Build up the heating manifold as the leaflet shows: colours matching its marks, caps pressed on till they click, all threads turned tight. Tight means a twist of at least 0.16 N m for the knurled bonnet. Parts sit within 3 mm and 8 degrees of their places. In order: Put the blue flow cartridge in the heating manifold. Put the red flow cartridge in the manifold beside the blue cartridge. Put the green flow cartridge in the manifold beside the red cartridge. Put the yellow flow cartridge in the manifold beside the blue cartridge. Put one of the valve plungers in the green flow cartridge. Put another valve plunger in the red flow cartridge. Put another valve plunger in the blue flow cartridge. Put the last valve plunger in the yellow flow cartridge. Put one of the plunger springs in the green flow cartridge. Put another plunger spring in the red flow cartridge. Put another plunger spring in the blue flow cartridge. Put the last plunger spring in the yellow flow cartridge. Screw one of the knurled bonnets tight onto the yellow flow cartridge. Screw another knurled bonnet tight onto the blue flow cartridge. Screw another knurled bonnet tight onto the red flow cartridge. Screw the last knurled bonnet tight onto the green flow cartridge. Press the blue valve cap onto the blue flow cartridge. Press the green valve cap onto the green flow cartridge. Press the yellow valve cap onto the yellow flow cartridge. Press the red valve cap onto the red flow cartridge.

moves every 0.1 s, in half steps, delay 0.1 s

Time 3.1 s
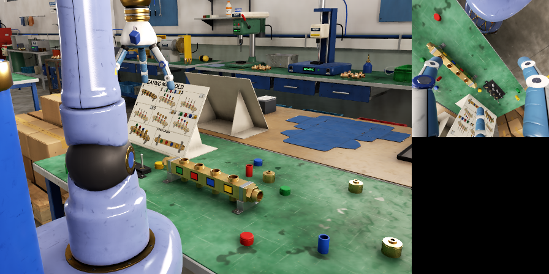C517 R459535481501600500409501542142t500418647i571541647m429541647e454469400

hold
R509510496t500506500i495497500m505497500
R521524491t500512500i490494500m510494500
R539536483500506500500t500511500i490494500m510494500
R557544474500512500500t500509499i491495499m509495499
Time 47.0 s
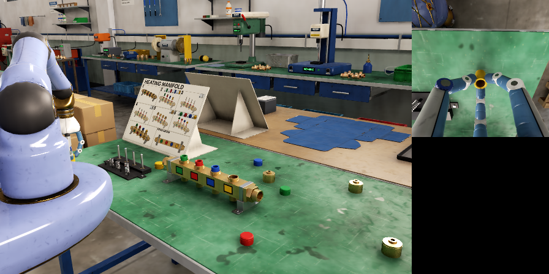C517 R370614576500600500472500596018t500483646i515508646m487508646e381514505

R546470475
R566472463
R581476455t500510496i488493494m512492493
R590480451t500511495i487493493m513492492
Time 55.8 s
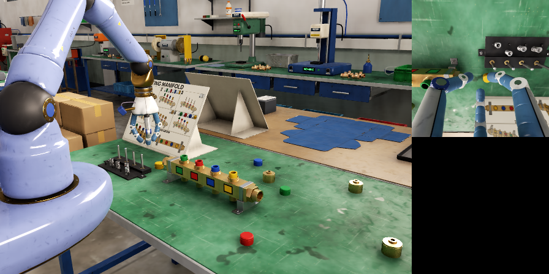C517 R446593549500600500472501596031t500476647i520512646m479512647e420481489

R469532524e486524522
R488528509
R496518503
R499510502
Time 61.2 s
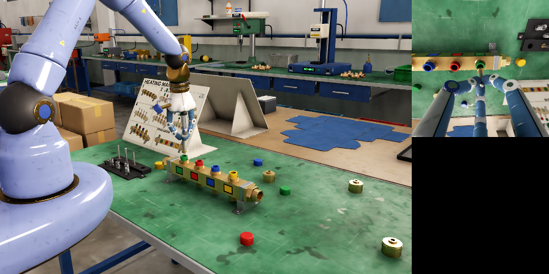C517 R480585528503600509472492596002t500493646i510505646m492505646e434473476

R499502502499500502500
R498506504498500504500
R500508504
R501510503501500503500
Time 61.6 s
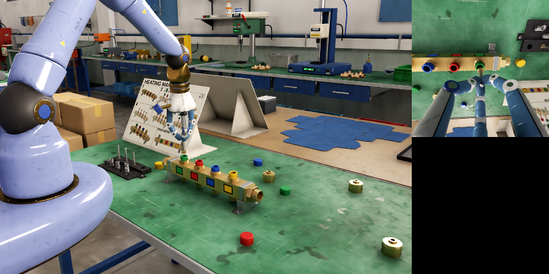C517 R480585529501600509472492596002t500493646i510505646m492505646e434474477

R500510500
R501510498500500500500
R501510498
R500510500
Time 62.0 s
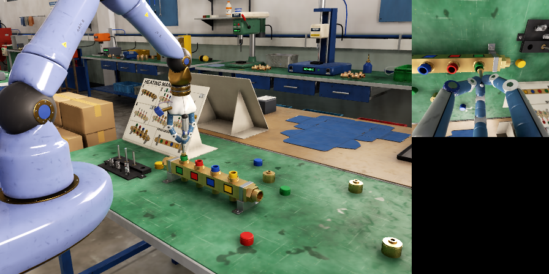C517 R480588529500600509472492596002t500493646i510505646m492505646e435475477

R500500500
R500498500
hold
hold
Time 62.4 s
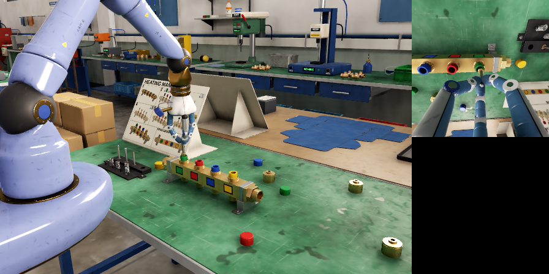C517 R480588529501600509472492596002t500493646i510505646m493504646e436475477

hold
hold
hold
R498504499
R498508499
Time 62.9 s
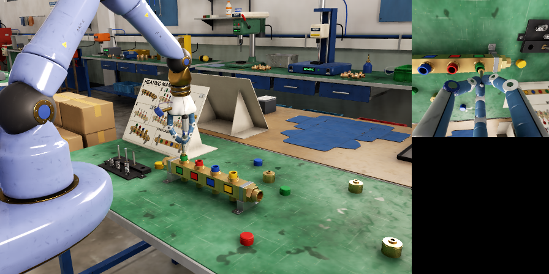C517 R480588529501600509472492596002t500493646i510505646m493504646e436475477

R500512500
R500500500
R499498502
hold
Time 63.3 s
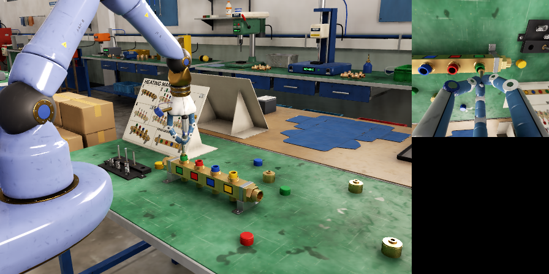C517 R480588529501600509472492596002t500493646i510505646m493504646e436475477

hold
hold
hold
R500492500t501509495i486494492
R500484500
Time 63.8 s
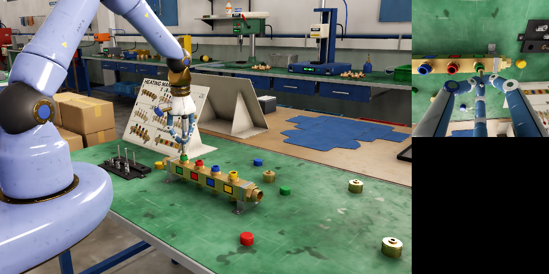C517 R480588529500600509472492596002t500493646i510505646m493504646e436475477

R500486500
R500492500
R500496500
hold
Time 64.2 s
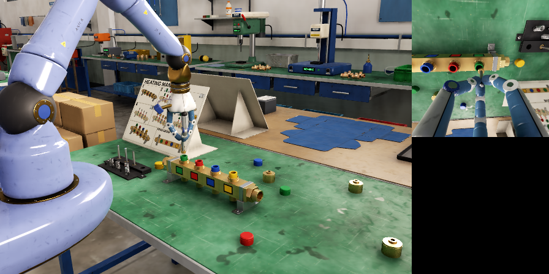C517 R480585529501600509472492596002t500493646i510506646m492504646e435474476

hold
hold
R500500500498500499500
R501504498496500500500
R502508496496500500500
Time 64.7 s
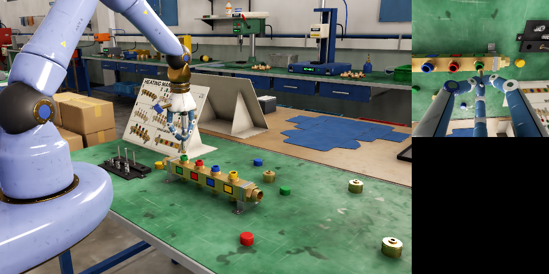C517 R480585529501600508472493596002t500493646i510506646m492504646e435474477

R503510499
R500510500
R500510500
R500510500
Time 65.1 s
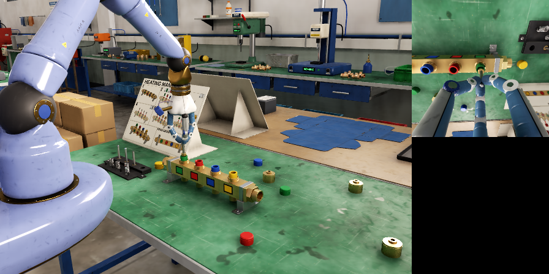C517 R480588529501600506472494596002t500493646i510506646m492504646e435475478

R500510500
R500510500
R500510500
R500510500
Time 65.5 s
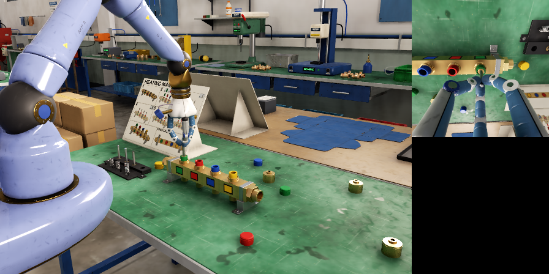C517 R480590529501600506472494596002t500493646i510506646m492504646e436476479

R501510498
R501512498
R498512499
R500510500t501509495i486492492m512494493
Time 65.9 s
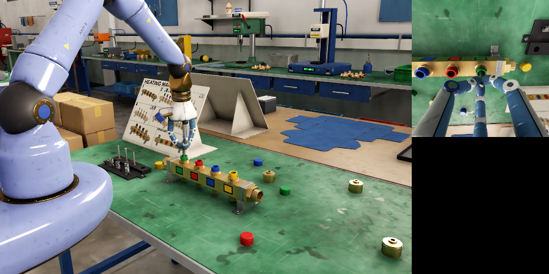C517 R480593528501600506472494596002t500493646i510506646m492504646e437477480

R500510500
R500510500
R500510500
R500510500
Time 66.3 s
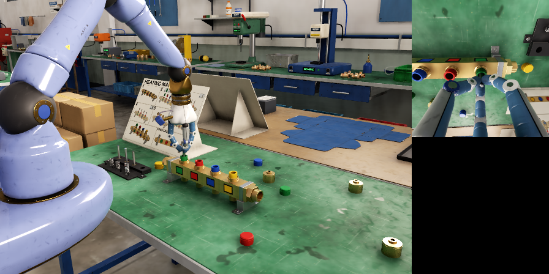C517 R480595529501600506472494596002t500493646i510505646m492504646e437478481

R500510500
R498508499
R500500500
hold
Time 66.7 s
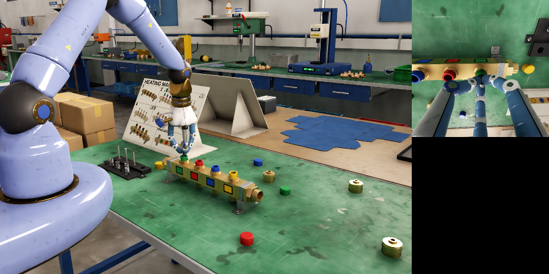C517 R480596529501600506472494596002t500493646i510506646m492505646e438479481

hold
hold
hold
hold
Rt501508496i487493492
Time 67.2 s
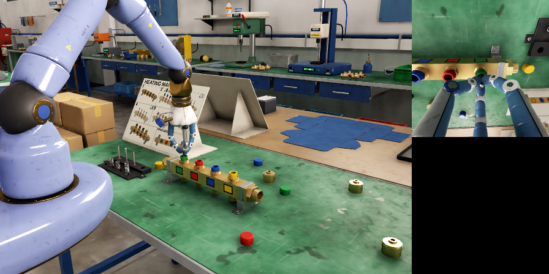C517 R480596529501600506472494596002t500493646i510506646m492505646e438479481

R498498499t501504498i493496496m506497497
Rt500500499i500500501m500500501
R500496500t500499500i501500500m499501500
R501494498t500499500i501501500m499501500
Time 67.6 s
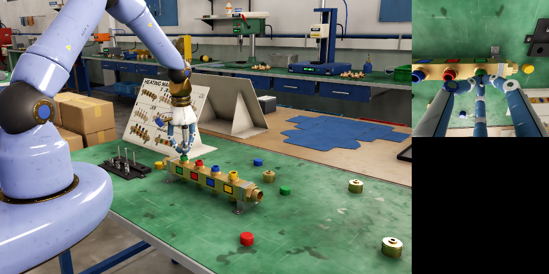C517 R480596529501600506472494596005t500492646i511506647m491505647e438479481

R501488498t500498500i501501499m498501499
R500478500t500497499i502502499m497501499
R495460504t500492500i506504500m494503500
R488450509497500501500t500492500i505503500m494503500
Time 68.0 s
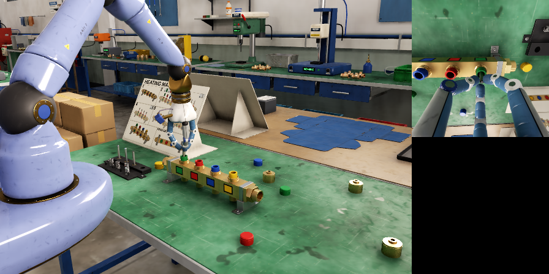C517 R480592529501600506472494596010t500489646i513508646m489506646e437478480

R466456525t500494501i502501501
R443470542
R427492551497500501500
R423508554
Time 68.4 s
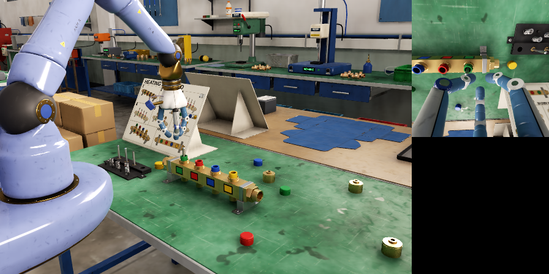C517 R471584535501600505472495596021t500481646i516510647m484509646e431474479

R421516557497500501500
R419520556
R419520556
R422518555498498499500
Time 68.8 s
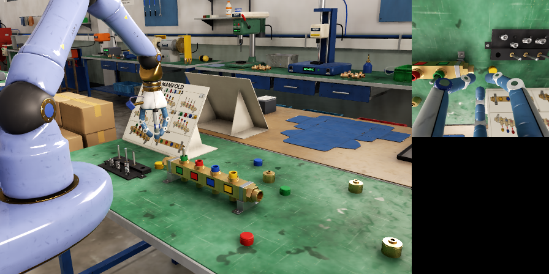C517 R453588547500600503473497596021t500481647i516509647m484509646e424478486

R422518555497498501500e458530536
R422522555
R435530544
R455538532500500500500
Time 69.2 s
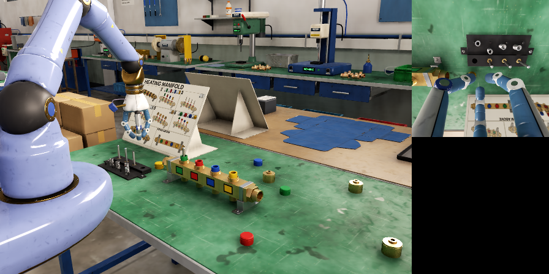C517 R436592559500600501472499596021t500481647i516509647m484509646e415484493

R473536520
R488530509499500502500
R496518503
R500510500500500500500
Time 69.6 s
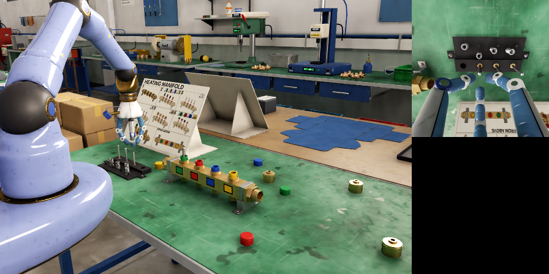C517 R431600563500600500472500596021t500481647i516509647m484509646e413491499

hold
hold
R501500498
hold
hold
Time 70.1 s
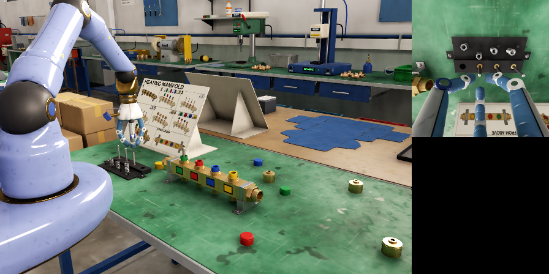C517 R431601563500600500472500596021t500481647i516509647m484509646e413491499

hold
R501514498t500505500i495497500m504498500
R503530499
R503536499t500505500i495497500
R501534498t500505500i495497499m504498500
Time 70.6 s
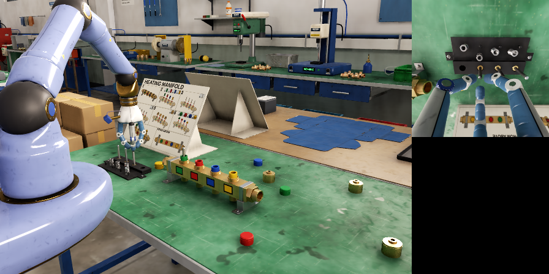C517 R431604563500600500472500596015t500485647i513508647m486508646e413493500

R499522497t500505500i495497499m504498500
R500510500t500505500i495497500m504498500
R500504500i500500501m502499500
Rt500503498i495497497m505497497
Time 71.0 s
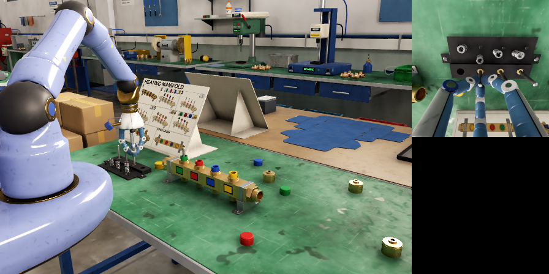C517 R432609563500600500472500596005t500490647i508505647m489506647e414496502

Rt500507496i490494493m510494494
Rt500510494i486492490m514492491
Rm513493492
hold
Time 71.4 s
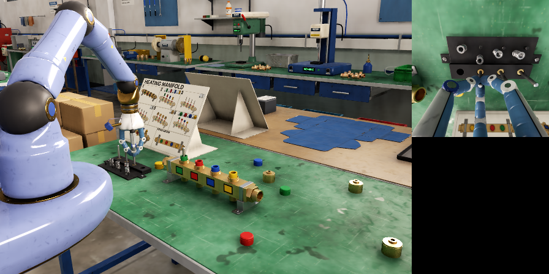C517 R432609563500600500472500596003t500491646i507504646m490505646e414496502

Rt500509495
R500496500i488494492
R500488500
R501476498
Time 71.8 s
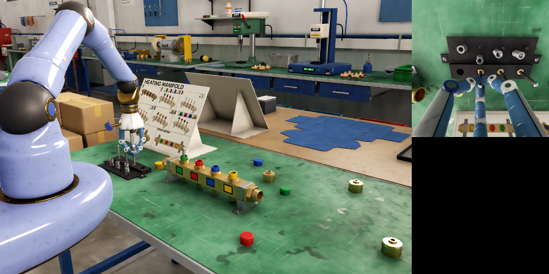C517 R432609563500600500472500596003t500492646i507504646m490505646e414496502

R507460492
R517446482
R535442465
R552448446
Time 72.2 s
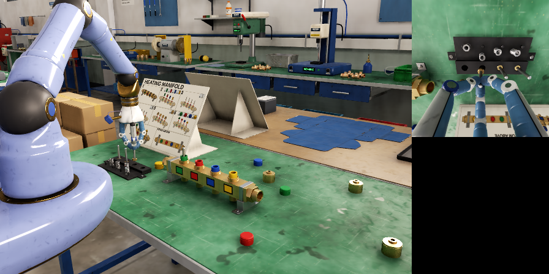C517 R433601561500600501472499596003t500492646i508504646m490506646e414490498

R563458434
R568468425
R572472423e526462457
R573472424
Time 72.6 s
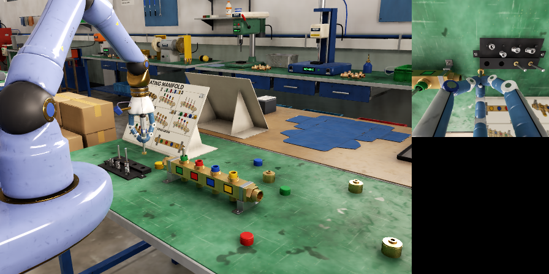C517 R446592547500600501472499596003t500492646i508504646m490506646e420479488

R571472425
R573472424
R576472427
R581472435
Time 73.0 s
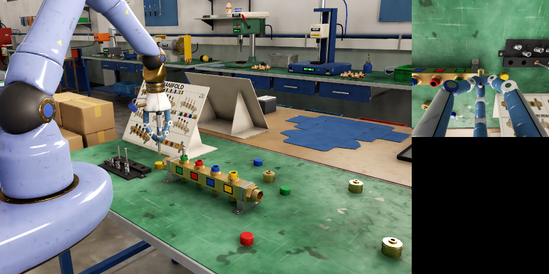C517 R462586531500600501472499596003t500492646i508504646m490506646e426472478

R589472450
R596476466
R589488478
R574504486
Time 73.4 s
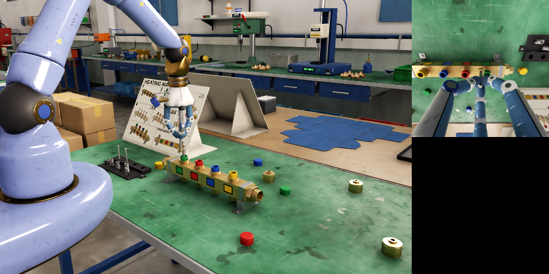C517 R481580519500600500472500596003t500492646i508504646m490506646e434471472

R546516491
R523524496e512516516
R507520499
R502510501
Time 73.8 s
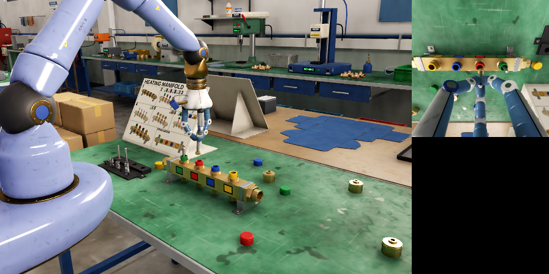C517 R492583517500600500472500596003t500492646i508504646m490506646e440475475

R500504500
hold
hold
Ri487494492
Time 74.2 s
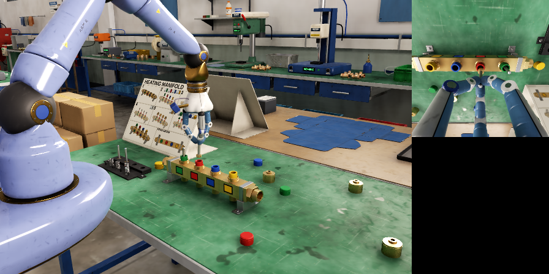C517 R492584517500600500472500596003t500492646i508504646m490506646e440475475

hold
hold
R499502497502500496500
R496504495504500493500
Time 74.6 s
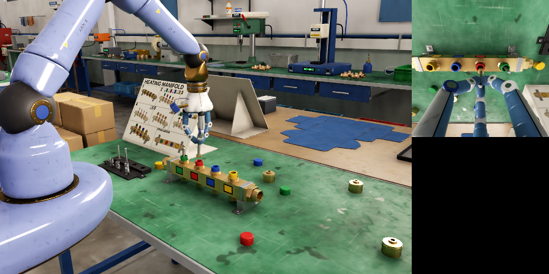C517 R492584517500600500472500596003t500492646i507505646m490506646e440475475

R494506494504500493500
R497508496
R500510500501500498500
R502510501
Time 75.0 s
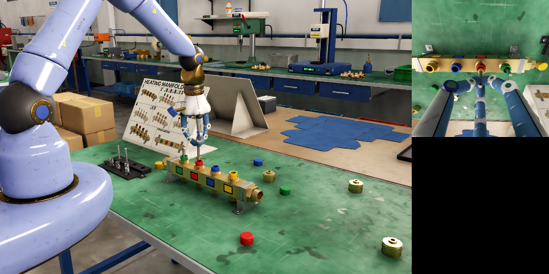C517 R492586516504600502472499596003t500492646i507505646m490506646e439474474

R500510500
R500510500
R500510500
R500510500
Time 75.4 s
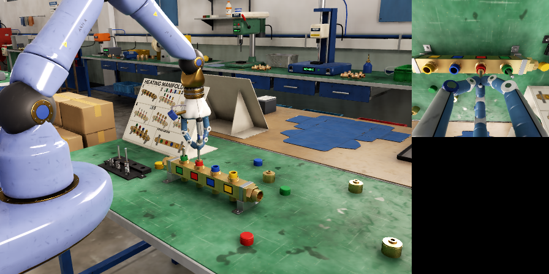C517 R492589517504600502472499596003t500492646i507505646m490506646e439475475

R500510500
R501510498
R499508497
R498508499
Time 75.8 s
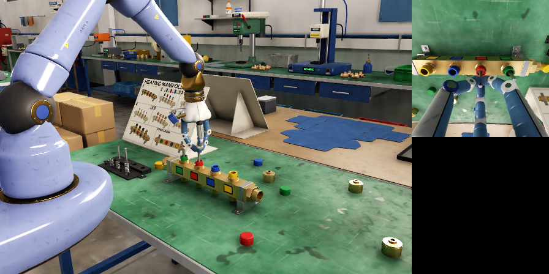C517 R492591516504600502472499596003t500492646i507505646m490506646e440476476

R500510500
R500510500
R500510500
R500510500
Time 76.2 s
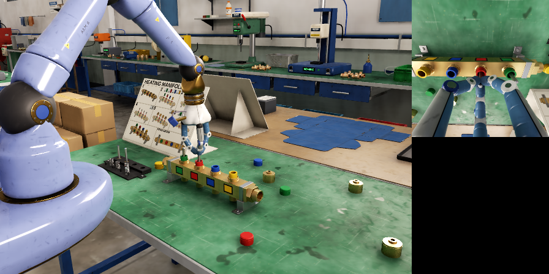C517 R492593516504600502472499596003t500492646i507505646m490506646e441477477

R500510500
R500510500
R500510500
R500510500
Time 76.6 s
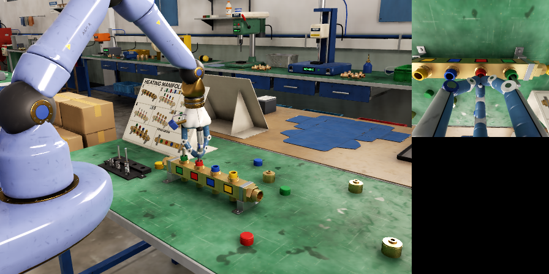C517 R492595516504600502472499596003t500492646i507505646m490506646e442478478

R500508500
R500500500
hold
Rt500508496i487494492m514493492
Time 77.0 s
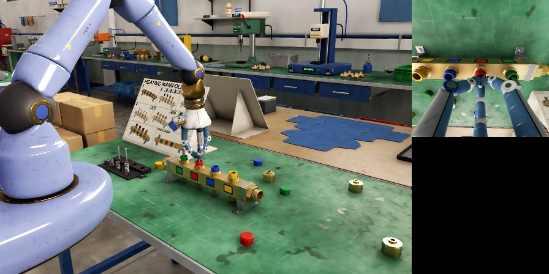C517 R492596517505600502472499596003t500492646i507505646m490506646e442478478

hold
hold
hold
R499498497t500507496i488495493m512494493
Rt500503498i494498497m506497497
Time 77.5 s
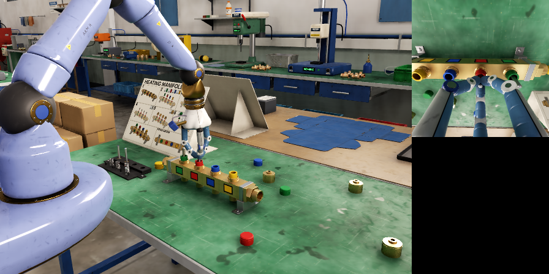C517 R492596517504600502472499596003t500492646i507505646m491506646e442478478

R500496500t500499500i501500500m499500500
R500494500
R500486500t500499500i501501500m499501500
R499476502t500498500i501501500m499501500
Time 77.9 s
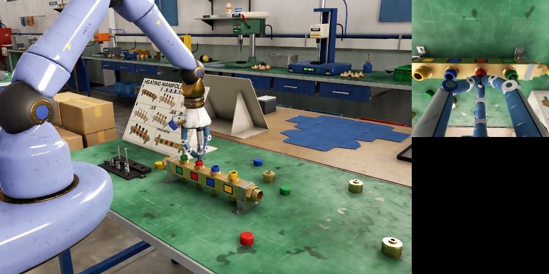C517 R492595516504600502472499596006t500490646i509505646m489506646e442478478

R491462509t500496500i503502500m497502500
R480454516t500493500i506503500m494503500
R459462534499500502500t500494500i506503500m496502500
R439478549t500496500
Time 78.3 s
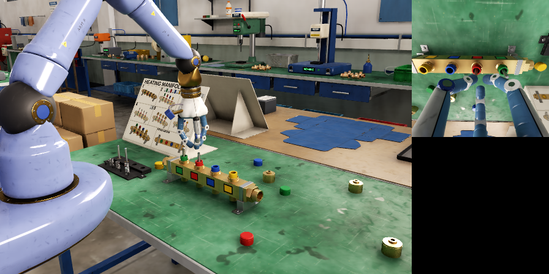C517 R488587519505600503472499596016t500484646i513508646m485509646e438474475

R426496560t500498500
R421508562499500502500
R420512563
R420512563499500502500
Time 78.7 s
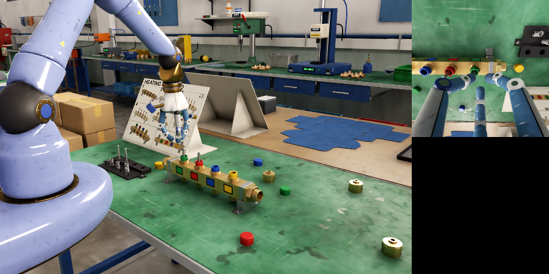C517 R472586532503600502472499596021t500481646i516509646m484509646e431474479

R421512562
R421512562e461520534
R418514563499500502500e460524535
R420512563e464526533
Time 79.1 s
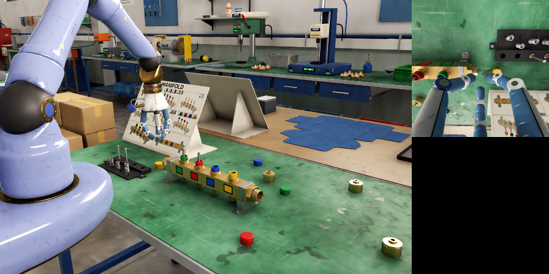C517 R455589546503600501472500596021t500481646i516509646m484509646e423478486

R420512563501500503500e465528531
R420514563
R420514563
R424514561
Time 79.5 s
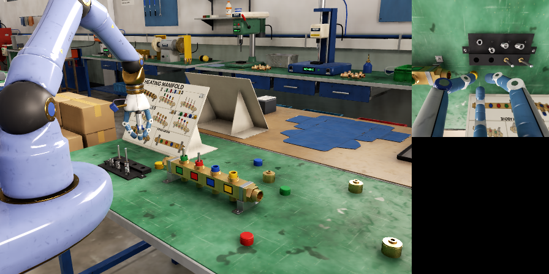C517 R437592560502600500472500596021t500481646i516509646m484509646e415485494

R433520552501498503500
R446526541
R468528526
R484526512
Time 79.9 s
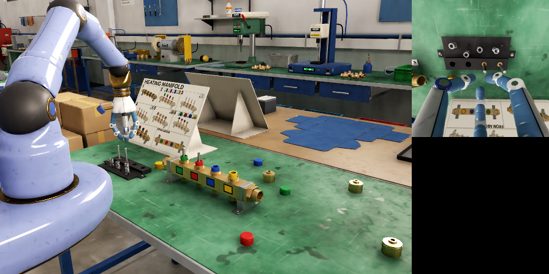C517 R424597570501600500472501596021t500481646i516509646m484509646e409494501

R495518504
R499510502
R500504500
hold
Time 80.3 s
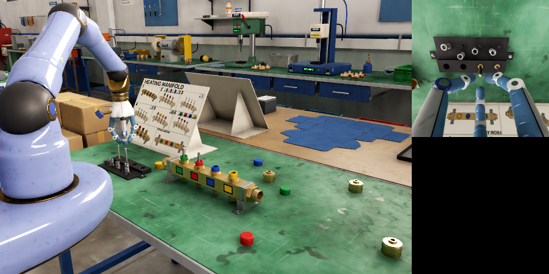C517 R422600572500600500472500596021t500481646i516509646m484509646e408497503

hold
hold
R502514501t500504500i496498500m504498500
R504530502499500502500
R504536502t500504500m504498500
